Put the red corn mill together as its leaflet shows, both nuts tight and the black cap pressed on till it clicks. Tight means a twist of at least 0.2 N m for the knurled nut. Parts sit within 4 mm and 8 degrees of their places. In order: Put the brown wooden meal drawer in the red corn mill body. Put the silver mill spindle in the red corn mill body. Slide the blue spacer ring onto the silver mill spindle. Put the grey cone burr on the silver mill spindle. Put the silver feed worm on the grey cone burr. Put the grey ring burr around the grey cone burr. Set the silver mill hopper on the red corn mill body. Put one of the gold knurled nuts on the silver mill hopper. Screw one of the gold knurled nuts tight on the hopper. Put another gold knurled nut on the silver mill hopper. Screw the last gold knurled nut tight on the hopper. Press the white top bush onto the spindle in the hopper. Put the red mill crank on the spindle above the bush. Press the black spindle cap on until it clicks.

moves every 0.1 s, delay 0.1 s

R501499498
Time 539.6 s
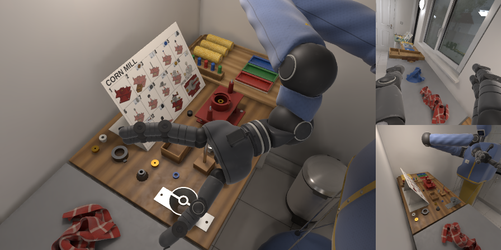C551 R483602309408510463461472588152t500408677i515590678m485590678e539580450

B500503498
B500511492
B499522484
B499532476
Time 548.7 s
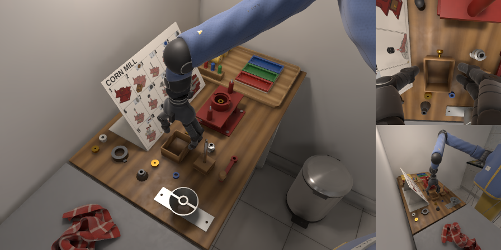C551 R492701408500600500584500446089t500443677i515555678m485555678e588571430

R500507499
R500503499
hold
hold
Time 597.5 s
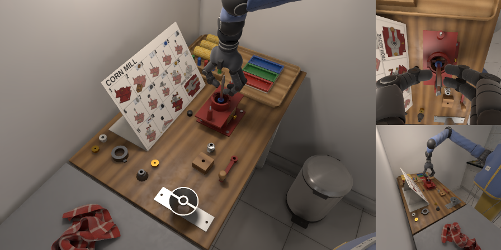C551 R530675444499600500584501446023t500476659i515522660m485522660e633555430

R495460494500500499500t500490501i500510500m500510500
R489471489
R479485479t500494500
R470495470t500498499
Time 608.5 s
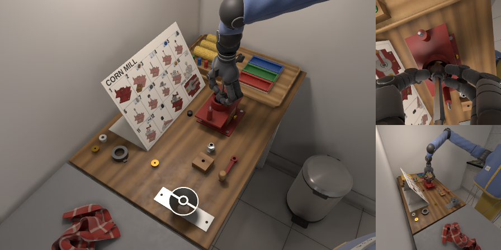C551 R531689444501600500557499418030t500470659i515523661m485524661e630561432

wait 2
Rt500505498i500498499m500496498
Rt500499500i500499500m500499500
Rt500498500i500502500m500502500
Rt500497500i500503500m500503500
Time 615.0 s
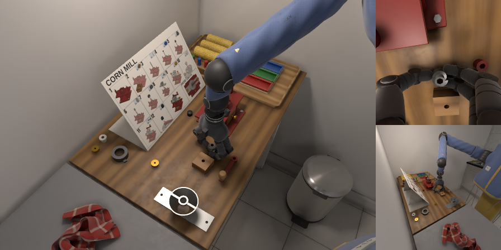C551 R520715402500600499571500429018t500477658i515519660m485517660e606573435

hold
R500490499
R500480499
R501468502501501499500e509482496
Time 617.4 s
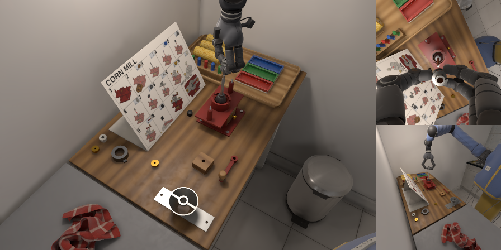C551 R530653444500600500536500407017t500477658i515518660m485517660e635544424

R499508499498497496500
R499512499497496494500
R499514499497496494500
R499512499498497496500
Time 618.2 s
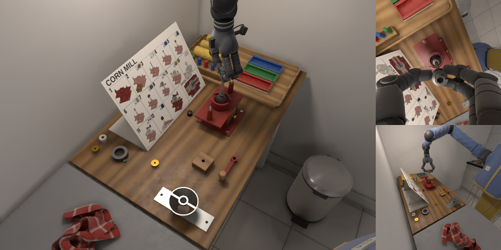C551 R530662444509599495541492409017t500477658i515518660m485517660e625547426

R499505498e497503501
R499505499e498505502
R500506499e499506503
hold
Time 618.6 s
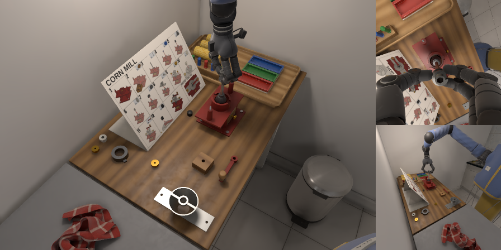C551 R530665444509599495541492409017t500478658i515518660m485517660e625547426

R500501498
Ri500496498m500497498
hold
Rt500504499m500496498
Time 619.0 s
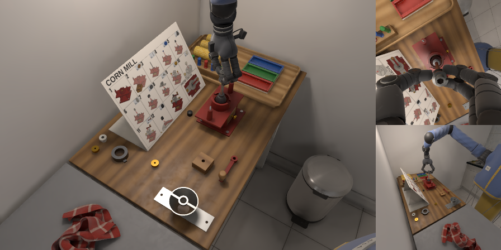C551 R530665444509599495541492409017t500477658i515518659m485517660e624547426

R500499498m500497499
R500499498500499500500
R500499499500495500500
R499499499500490500500
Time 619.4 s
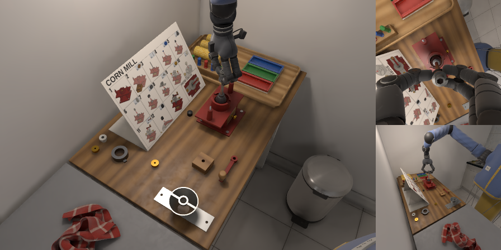C551 R530665444509599495542492410017t500477658i515517659m485517659e625547426

R499499498500490500500
R500499497500494500500
R501499498500499500500
R501499498501503500500
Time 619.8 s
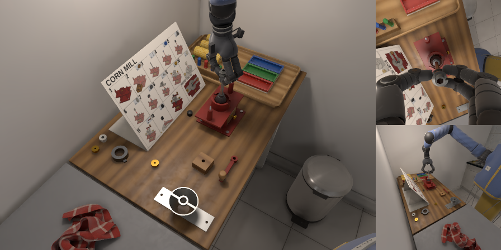C551 R530665444510599496552492415017t500478658i515518659m485517660e624546426

R500499498501508500500t500503499i500497499
R500499498500512500500
R501500499500513500500t500504499i500496499
R501500499500513500500t500502500i500497499m500498499
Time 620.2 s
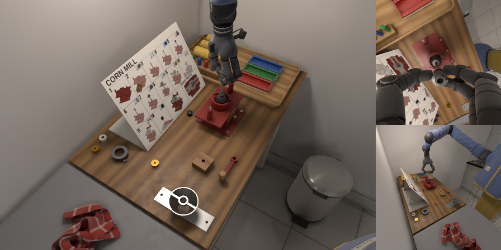C551 R530665444509599495538492408017t500478658i515518659m485517660e625548427

R500499499500510500500
R500499500500506500500
R499498499500501500500t500503499
R499498499500496500500i500498499
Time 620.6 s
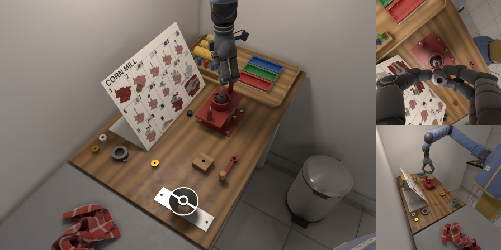C551 R530665444508599494529492405018t500477659i515518659m485517660e626549427

R499498499500492500500e496497498
R499499499500489500500
R499499498500492500500
R500499497
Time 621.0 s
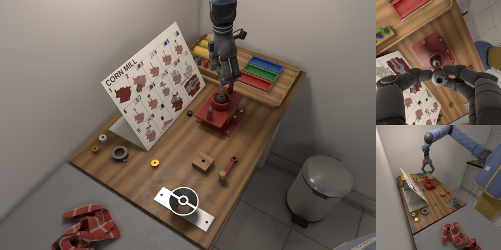C551 R530665445509599495540492409018t500477659i515518659m485517660e625548427

hold
hold
hold
R500508498500501500500
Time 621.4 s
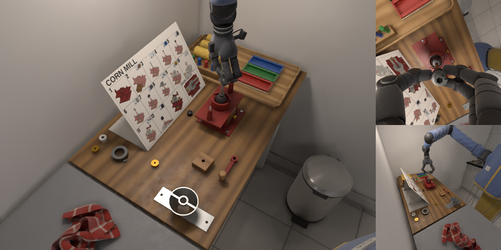C551 R530665444509599495541492409018t500477659i515518659m485517660e625548427

R500518498500502500500
R500524499500504500500
R500525499501504500500
R500525498501504500500e497515507
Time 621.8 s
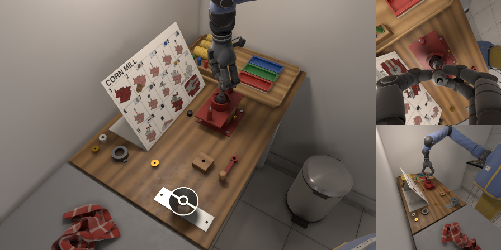C551 R530674444509599494537492407018t500477659i515518659m485517660e624552429

R500523498500503500500e497513506
R500516499
R500510499t500503498
hold
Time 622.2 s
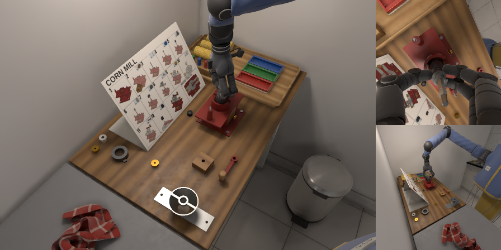C551 R530683444509599494534491406018t500477659i515518659m485517660e622557431

hold
R500498498
hold
Rt500502499
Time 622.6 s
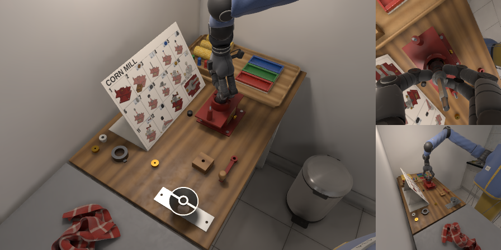C551 R530684444509599494534492406017t500477658i515518659m485517660e623558431

Rt500501500i500499500m500499500
Rt500499500i500501500m500501500
Rt500498500i500502500m500502500
Rt500497500i500504500m500504500
Rt500495500i500505500m500505500
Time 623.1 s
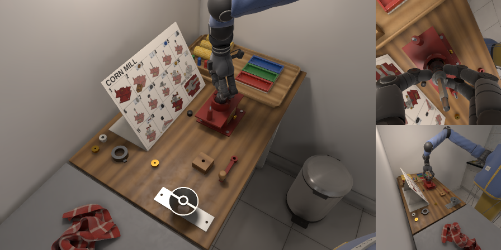C551 R530684444509599494534492406020t500476659i515519660m485518660e623558431

Ri500506500m500507500
Rt500499500
hold
hold
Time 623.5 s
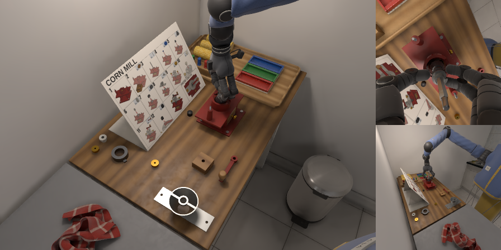C551 R530684444509599494534492406031t500471659i515525660m485525660e623558431

hold
R500498499
hold
R499497499
R499496499
R500489498
R500482498
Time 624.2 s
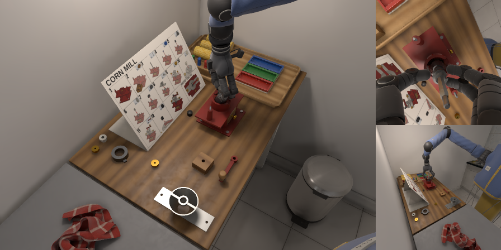C551 R530683444509599494534492406031t500472659i515526660m485526660e623557431

R500472498
R500466499
R500464499e503483492
R499466499e501483492
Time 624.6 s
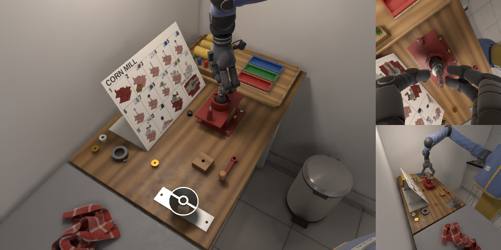C551 R530673444509599494534492406031t500472659i515526660m485526660e625553429

R499473498e500488494
R500481498e500494497
R500490499e499498499
Re499500500
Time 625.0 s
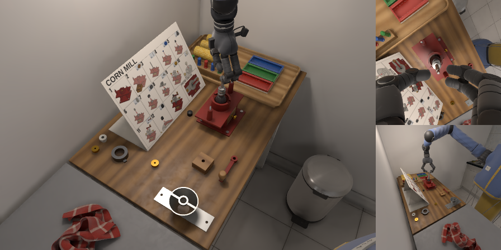C551 R530661444509599494534492406031t500472659i515526660m485526660e626547426

hold
hold
Ri500501500
Rt500493507i500507507m500508507
Rt500474518i500527518m500527518
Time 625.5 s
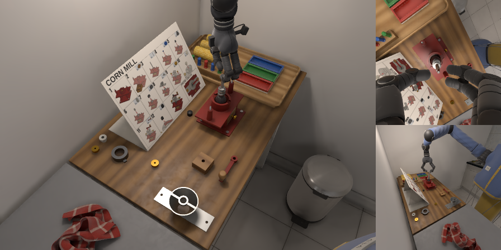C551 R530661444509599494534492406031t500472659i515526660m485526660e626546426

Rt500453519i500549519m500550518
Rt500452511i500554510m500553509
Rt500466501m500536500
Rt500482497i500517497
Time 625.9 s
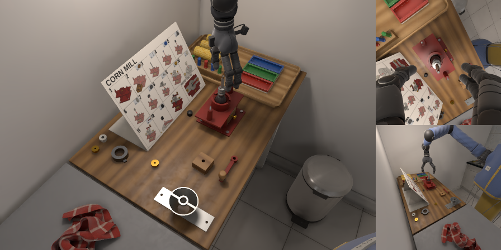C551 R530661444509599494534492406123t500428680i515574681m485573681e625546426

Rt500490498m500506499
hold
R498499498501501500500t500504500i500496500m500496500
R491498494t500512500i500488500m500488500
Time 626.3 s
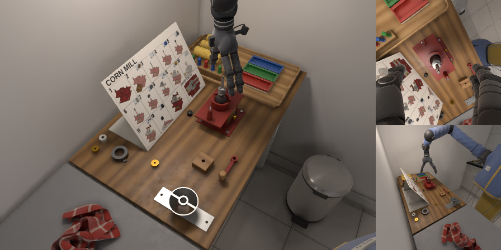C551 R530661444509599494534492406152t500408677i515590678m485591678e625546426

R483498489500502500500i500489500m500489500e484498498
R472497483501506500500t500509499i500490499m500490499e472489492
R463497479501511500500t500507499i500490499m500489499e466490491
R457498476502517500500t500506500i500489500m500489500e463499495
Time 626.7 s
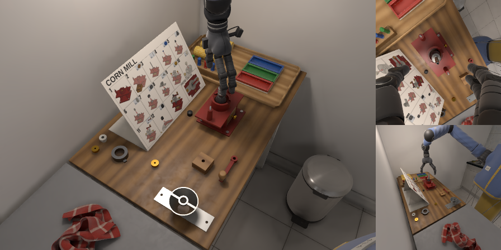C551 R523661441509599495530492405134t500421677i515577678m485577678e619543424

R455500475503522500500t500506500i500488500m500488500e464508499
R455500475503526501500t500507500i500488500m500488500e464511500
R454501475503527501500t500507499i500488500m500488500e464512499
R454502474503528501500t500508499i500488500m500488500e460505493
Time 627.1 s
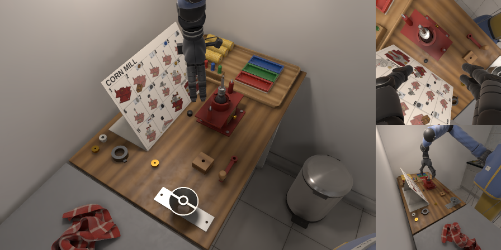C551 R504661431508600496499496400111t500429677i515563678m485563678e602544422

R454503473502528501500t500508500i500488500m500488500e459501488
R455504473502528501500t500509500i500488500m500488500e460506490
R455506475503528501500t500510500i500495500m500495500e461515493
R455508476503528501500t500510500i500495500m500495500e462520495
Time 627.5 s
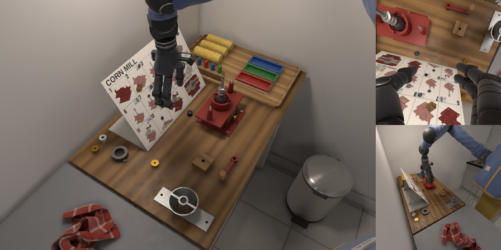C551 R484662420506600497458499409086t500439677i515548678m485548678e585545418

R455510475502528502500t500509500i500496500e461519492
R455511475502528502500t500501500i500499500m500499500e460509485
R456513475502528502500t500503500i500496500m500496500e460511484
R458516475502527502500t500503500i500499500m500499500e461521488
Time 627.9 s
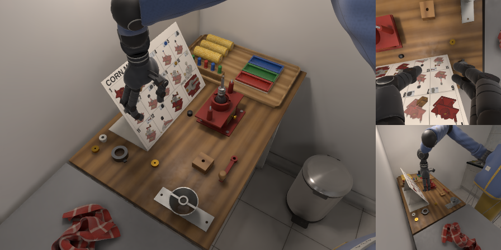C551 R464667411504600498424501435072t500449677i515544678m485544678e567551413

R459522477502527502500t500505500m500499500e463530491
R462528480501525502500t500505500e464533492
R467532481501521502500t500502500i500499500m500498500
R475535485501514501500t500504499i500496499m500496499
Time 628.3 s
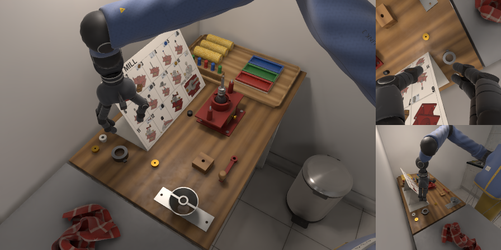C551 R446676401502600499405501470067t500453677i515542678m485543678e551561407

R483535489501509501500t500502500i500501500m500501500
R491529494i500501500m500502500
R497520497
R500509498
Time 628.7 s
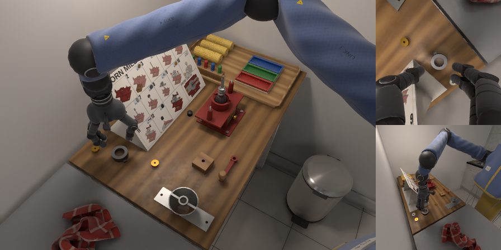C551 R438691397501600499401501485063t500456676i515542678m485542678e542573406

hold
hold
R500499499
hold
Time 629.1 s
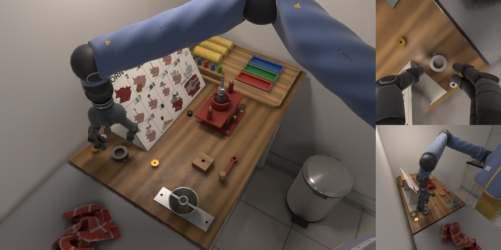C551 R438694397500600500401500484064t500456677i515542678m485543678e542574406

hold
hold
R501499499
hold
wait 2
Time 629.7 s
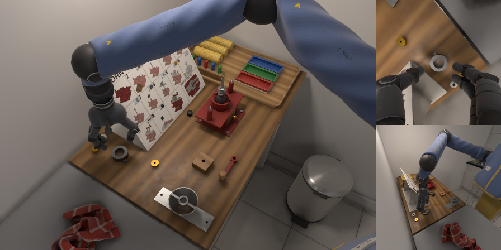C551 R438694397500600500401500484064t500456677i515542678m485543678e542574407

R500506498501501500500e497505499
R500514498501502500500e497509500
R500521497500503500500e495516501
R500524498500503500500e495519502
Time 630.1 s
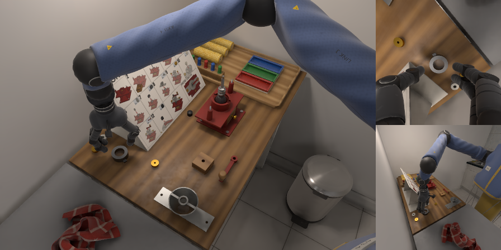C551 R438698397500600500401500486064t500456677i515542678m485543678e541576407

R500523499e495517501
R500517499
R501512498
R500508498
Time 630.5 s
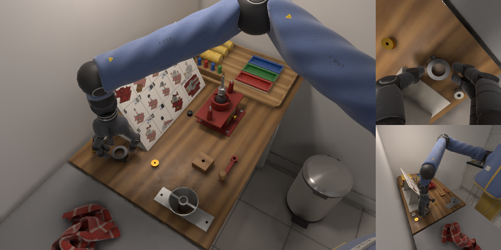C551 R438707397500600500401500488064t500456677i515542678m485543678e540582407

hold
R500500499
Rt500504500i500496500m500496500
Rt500505500i500495500m500495500
Rt500505500
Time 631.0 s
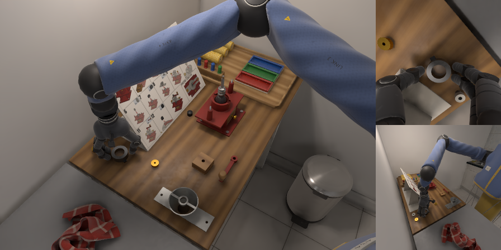C551 R438709397500600500401500488060t500458677i515540678m485541678e540583408

Rt500505500i500495500m500495500
Rt500505500i500495500m500495500
Rt500499500i500495500m500495500
Rt500502500i500499500m500499500
Rt500507498i500496499m500496499
Rt500513497i500493498m500494498
Rt500514497i500492498m500492498
Ri500491498m500491498
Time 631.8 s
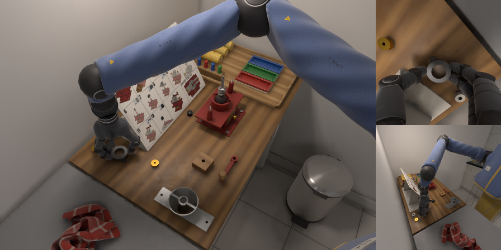C551 R438709397500600500401500488050t500463676i515535678m485535678e540583408

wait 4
R499498498
hold
hold
hold
R501488499
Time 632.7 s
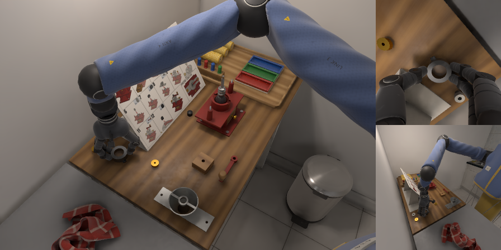C551 R438709397500600500401500488049t500464676i515535678m485535678e539583407

R504477498
R512466497500499500500
R522461496500498500500e520475508
R533461496500497500500e530472513
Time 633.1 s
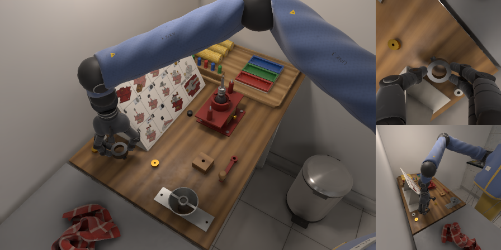C551 R440701396500600500401500488049t500464676i515535678m485535678e543578409

R541463496500497500500e536474516
R546468497499496499500e540477517
R549471498499495499500e541479516
R550473500500495499500e543481516
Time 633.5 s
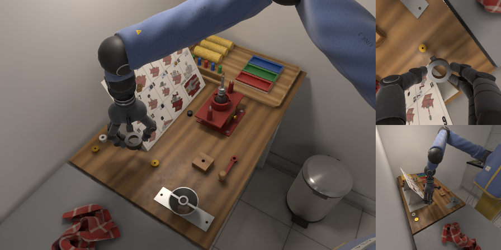C551 R457686395499600501401499483049t500464676i515535678m485535678e559566415

R550474502500495499500e544482515
R550476505499495499500e545484513
R550477507499495498500e547486512
R550478510499495498500e548487511
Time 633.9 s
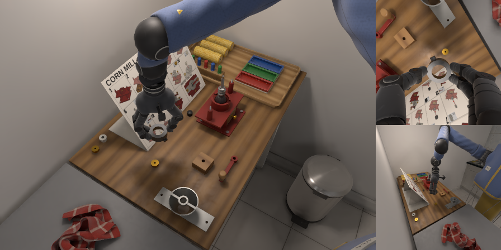C551 R478676396498600501403499476049t500464676i515535678m485535678e580557422

R550478513499495499500e549479505
R549479517500495499500e549472499
R547478520500495499500e548477498
R545479524500495499500e549487501
